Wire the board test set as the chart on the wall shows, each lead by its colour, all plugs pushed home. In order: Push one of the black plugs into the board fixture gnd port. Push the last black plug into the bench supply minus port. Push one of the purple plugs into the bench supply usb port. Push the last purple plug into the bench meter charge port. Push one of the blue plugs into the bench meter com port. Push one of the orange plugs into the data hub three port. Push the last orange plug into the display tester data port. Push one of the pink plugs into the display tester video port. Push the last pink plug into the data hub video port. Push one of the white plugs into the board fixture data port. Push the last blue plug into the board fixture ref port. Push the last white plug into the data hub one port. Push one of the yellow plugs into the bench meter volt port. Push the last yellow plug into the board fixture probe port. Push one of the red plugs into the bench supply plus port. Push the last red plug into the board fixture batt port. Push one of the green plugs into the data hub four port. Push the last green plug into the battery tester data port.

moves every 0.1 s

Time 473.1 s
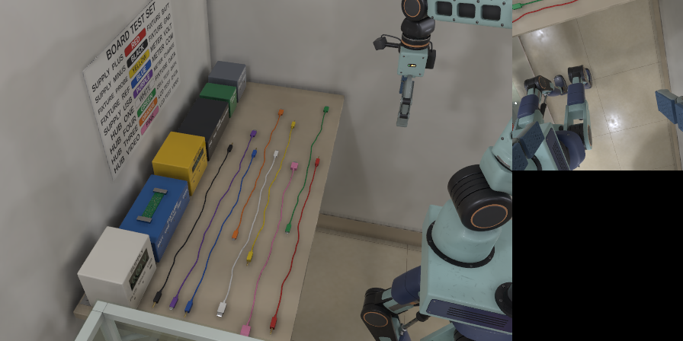C543 R594685503505600497525502597138e640598434

hold
hold
Re508503505
hold
hold
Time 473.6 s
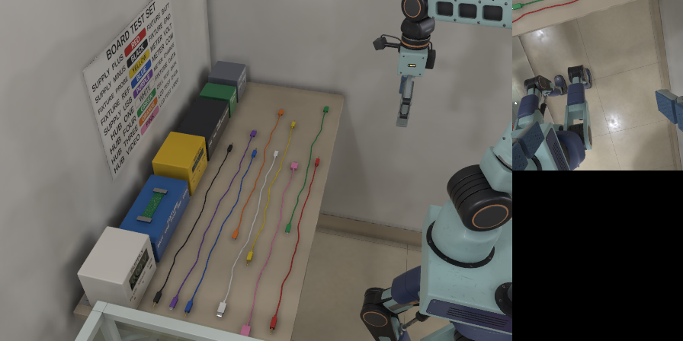C543 R594685503505600497525502597138e642599435

hold
hold
B501498500
B503495500
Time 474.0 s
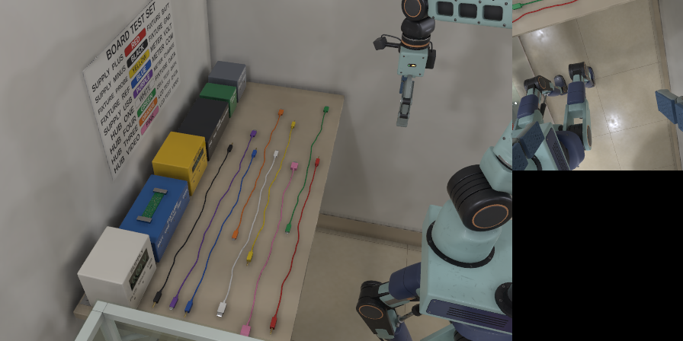C543 R594685503505600497525502597138e642599436

B505490500
B507485500
B509481500
B511477500
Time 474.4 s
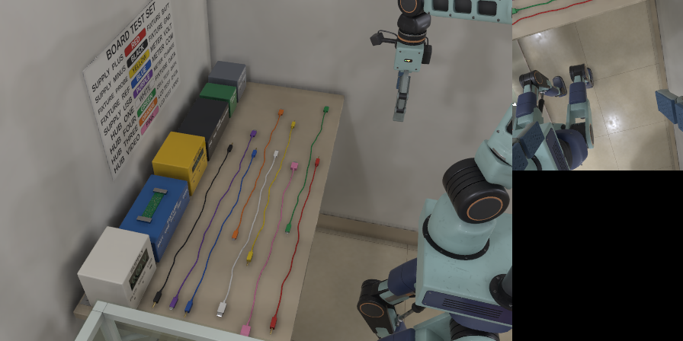C543 R593685510505600497525502597138e640599442

B513474500
B515470500
B516468500
B517466500
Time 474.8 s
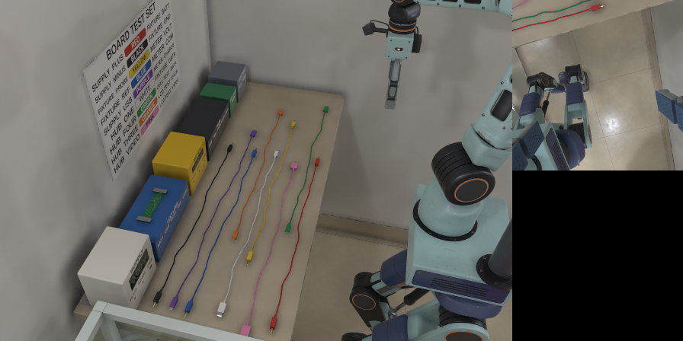C543 R590685523505600497525502597138e638599456

B517465500
B518463500
B518463500
B519462500
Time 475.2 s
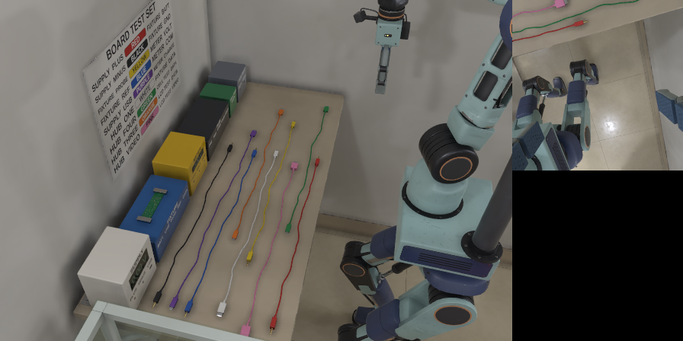C543 R587685538505600497525502597138e634599473

B518463500
B518464501
B517467501
B516469500
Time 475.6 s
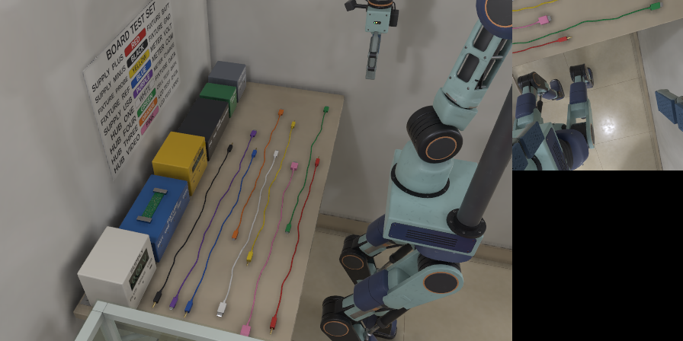C543 R583685558505600497525502597138e631599490

B514471500
B512474500
B510478500
B509482500
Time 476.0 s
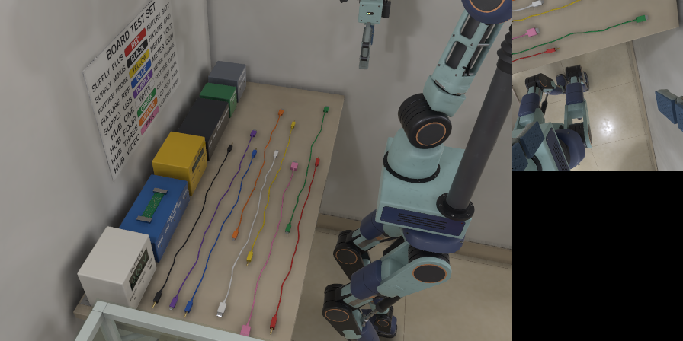C543 R581685571505600497525502597138e628599503

B507487500
B504491500
B502495500
hold
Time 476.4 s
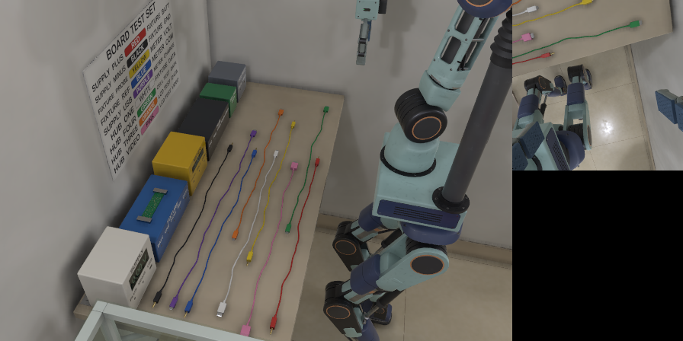C543 R580685575505600497525502597138e627599508

hold
hold
hold
R499501501500500500460
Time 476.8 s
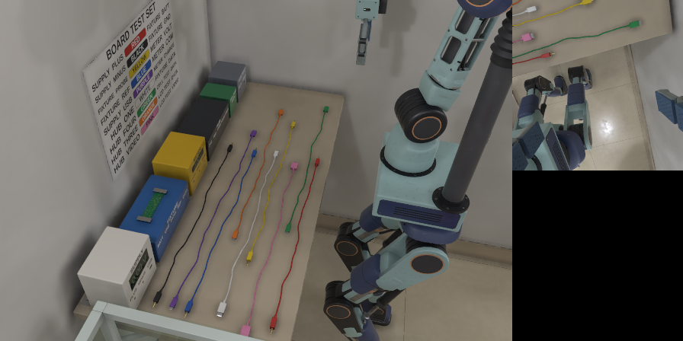C543 R580685575505600497525502597138e627599508

R491504505500502500460
R482508510500504501460
R475511512501505501460
R472512512501506501460
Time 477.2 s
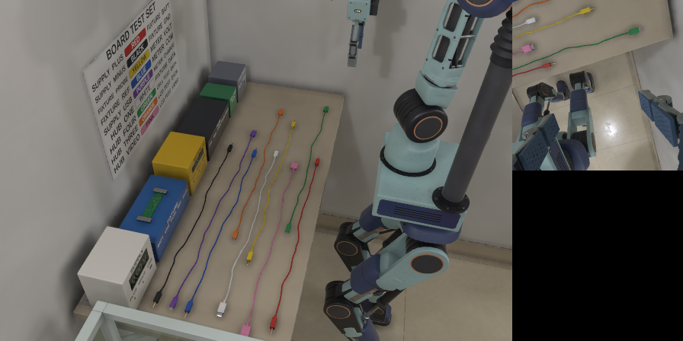C543 R573688579504600497530502596099e615597508

R468515506501509502460
R462522494502514503460
R460528484503519503460
R460529479503521504464
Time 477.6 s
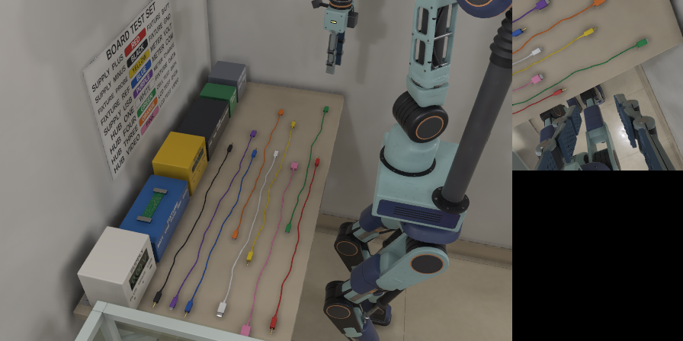C543 R560696578501600498545501589048e595596505

R458529479503522505500
R459528482503523505500e478503493
R458528486503523504500e466506490
R456528490503523504500
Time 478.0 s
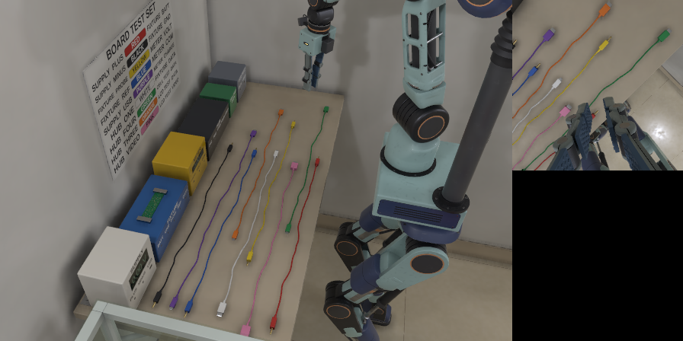C543 R540710569496600504575500566019e583598501

R456527492504523503500
R456526492504524503500
R454527491504524503500
R454527491504523503500
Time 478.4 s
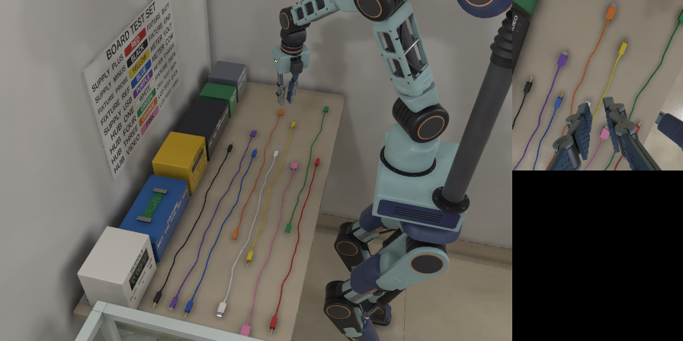C543 R521721566496599511593500536019e562606494

R454528491505522502500
R454527492505522502500
R454528492504521502500e457540480
R453528492503519501500
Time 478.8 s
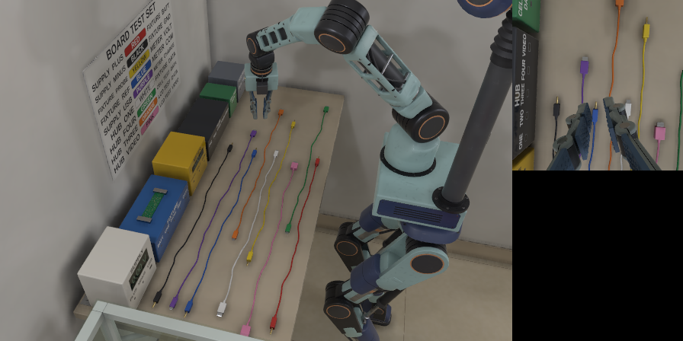C543 R501734563500598519600499503019e542621485

R455527492503517501500
R459524493503515501500
R466521494502512501500
R474516495502508501500
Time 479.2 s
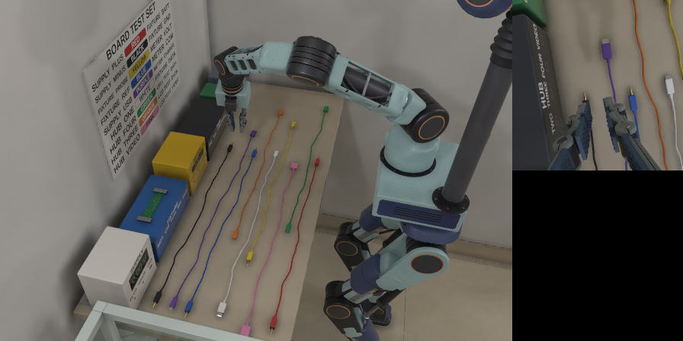C543 R484744560505597523598499481019e529639481

R483511497501505501500
hold
R499501500
hold
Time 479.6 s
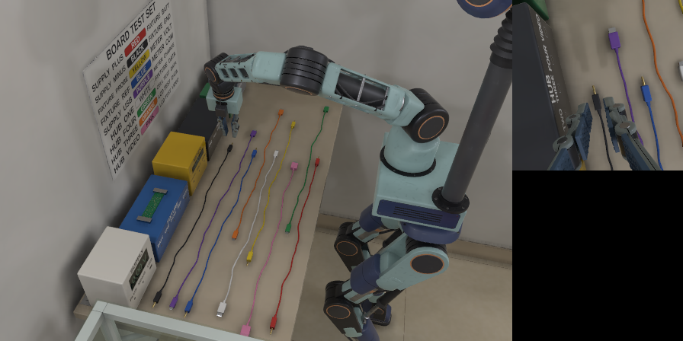C543 R479747559506597523597500476019e526643481

hold
R499508502
R498516504
R498521504
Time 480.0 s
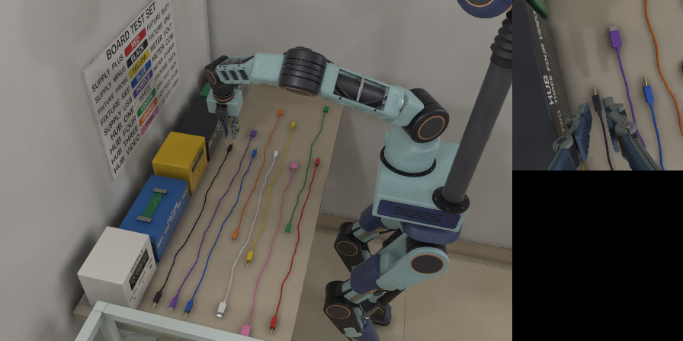C543 R479750560506597523597500476019e525645482

R498521503
R499519502
R500514502
R501508500
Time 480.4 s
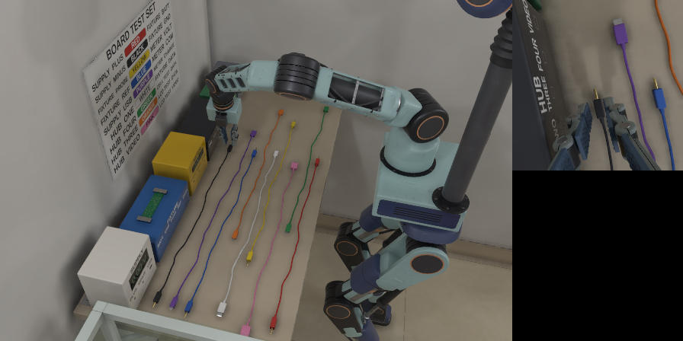C543 R479758561506597523597500476019e523649484

hold
hold
hold
R498506497e497507496
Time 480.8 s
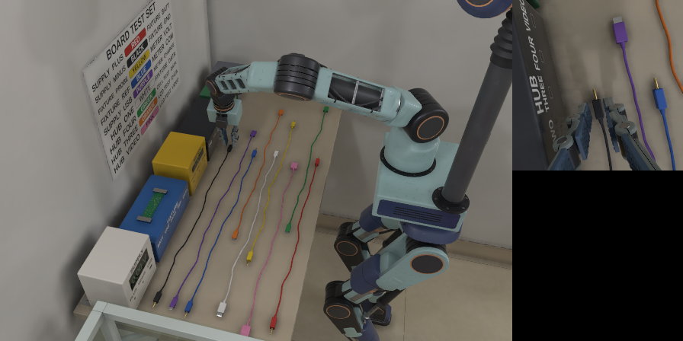C543 R479759561505597523597500476019e523649483

R497512494
R498510495
hold
hold
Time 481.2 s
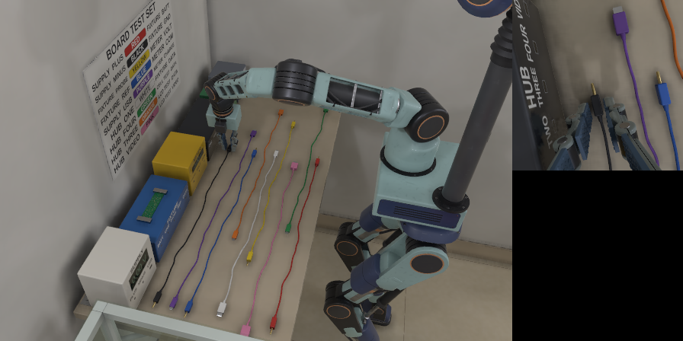C543 R478762559506597523597500476019e522652482

hold
R500501500
R500502500
R500502501
R500502501
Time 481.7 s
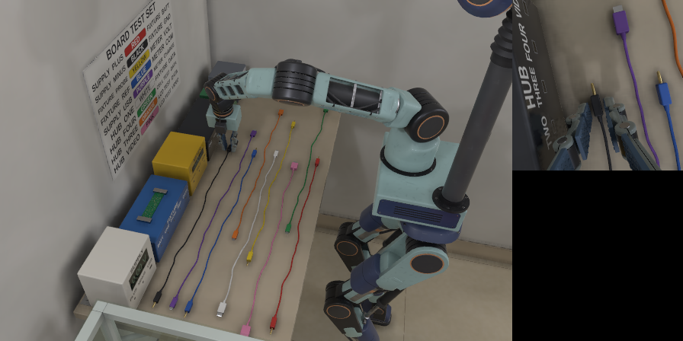C543 R478763559505597523597500476019e522652482

R500502500
R500503499
R500503500
R500502500
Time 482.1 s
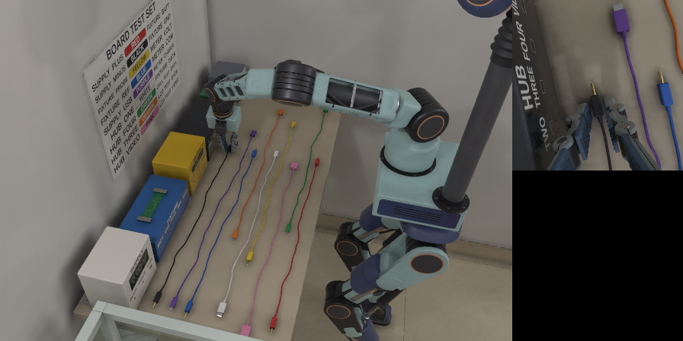C543 R478764559505597523597500476019e521653482

R500500500
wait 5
R500500500500500500480
hold
hold
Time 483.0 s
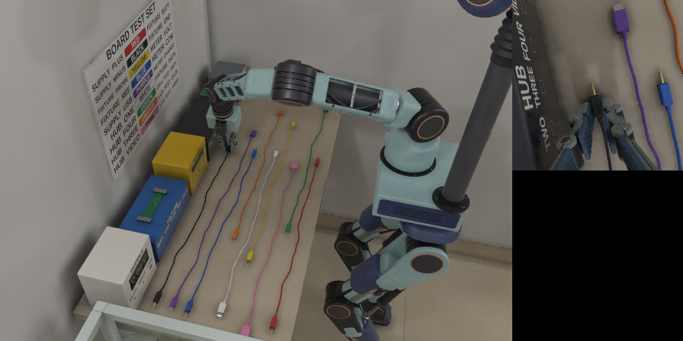C543 R478764559505597523597500476011e521653482

hold
hold
hold
R501487499500499500500
